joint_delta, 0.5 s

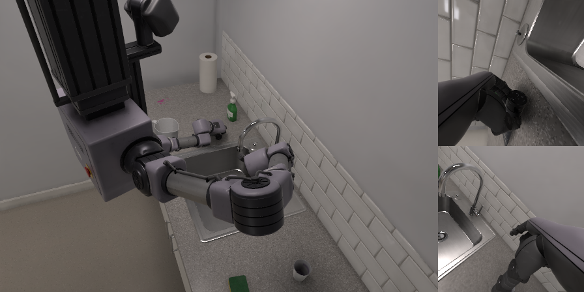R joints -11 117 129 -112 40 -118, 399 -332 360, 0 0 -100, 100 0 0, 72, tips 15 -12 123, 26 105 125, 5 44 74, -11 40 66, -27 37 60. L joints 24 -2 48 -40 -24 2, 652 306 24, 26 52 -82, -95 30 -11, 33, tips 15 -23 124, 23 -71 125, 5 -71 125, -11 -40 64, -27 -38 58. Torso joints 736. Base. Camera -198 -780 1221, 46 57 -68, 80 -60 3

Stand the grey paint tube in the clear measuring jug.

R498504500500497503499t500500500i500499500m500500500r500501500l500500500 L485488660649370343484t505457481i498523492m500523491r500500494l500500497 B500500500
